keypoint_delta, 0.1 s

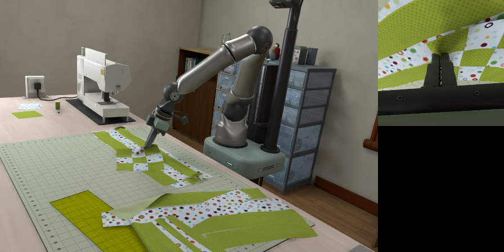R -114 448 1176, -36 93 3, 24 13 -96, 2. Camera 497, 3 29 96, 100 -10 0

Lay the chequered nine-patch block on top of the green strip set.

R493502539498500486501500497
